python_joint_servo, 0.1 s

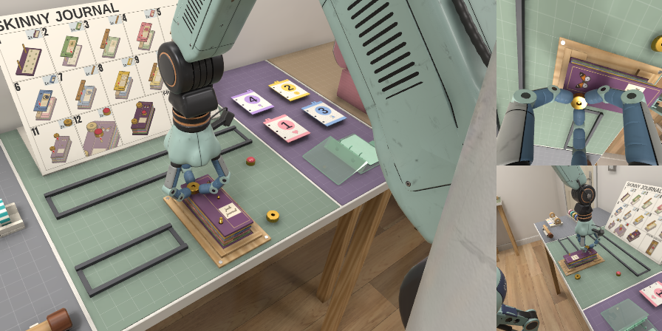R joints 1 32 110 -1 30 -166, 448 -8 48, 0 -1 -100, -97 24 0, 20, tips 0 -19 132, 15 9 133, -15 9 132. Torso joints 274. Base. Camera -40 278 582, 59 -50 -64, -59 -80 7
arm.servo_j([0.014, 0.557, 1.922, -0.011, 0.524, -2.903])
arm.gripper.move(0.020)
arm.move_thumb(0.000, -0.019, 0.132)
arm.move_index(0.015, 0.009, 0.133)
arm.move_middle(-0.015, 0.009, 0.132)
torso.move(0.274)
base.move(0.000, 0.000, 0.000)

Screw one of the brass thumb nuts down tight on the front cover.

arm.servo_j([0.014, 0.557, 1.922, -0.011, 0.524, -2.894])
arm.gripper.move(0.004)
arm.move_thumb(0.000, -0.013, 0.129)
arm.move_index(0.006, 0.004, 0.127)
arm.move_middle(-0.007, 0.005, 0.127)
